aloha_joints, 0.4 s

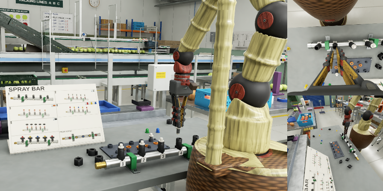R joints -5 -17 37 125 0 34 5, 351 27 1011, 0 0 -100, 1 100 0, 10. Torso joints 265. Base. Camera -601 763 1337, 85 -50 -18, -50 -87 4
[-0.082, -0.296, 0.648, 2.186, -0.003, 0.601, 0.092, 0.08, 0.265, 0.000, 0.000, 0.000]

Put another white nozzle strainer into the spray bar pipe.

[-0.082, -0.298, 0.667, 2.203, -0.002, 0.566, 0.092, 0.05, 0.265, 0.000, 0.000, 0.000]
